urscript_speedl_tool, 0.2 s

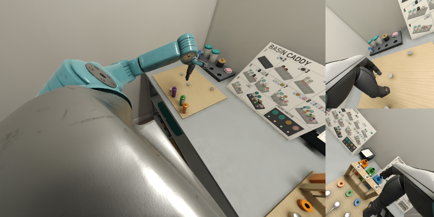R 547 277 -172, 0 100 0, 83 0 56, 96, tips 15 -12 123, 21 106 124, 4 106 125. L 148 397 502, 0 100 0, -43 0 -90, 26, tips 15 -18 125, 15 -75 125, 7 -44 74. Base. Camera 539, 0 82 57, 100 0 0

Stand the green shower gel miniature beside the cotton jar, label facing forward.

speedl(in_tool([0.000, 0.000, 0.000, 0.00, 0.00, 0.00]), a=5) # right
rq_move(0) # right
set_thumb([0.000, 0.000, 0.000]) # right
set_index([0.000, 0.000, 0.000]) # right
set_middle([0.000, 0.000, 0.000]) # right
speedl(in_tool([0.000, 0.000, 0.000, 0.00, 0.00, 0.00]), a=5) # left
rq_move(185) # left
set_thumb([0.000, 0.000, 0.000]) # left
set_index([0.000, 0.000, 0.000]) # left
set_middle([0.000, 0.000, 0.000]) # left
set_base([-0.025, -0.135, 0.21])
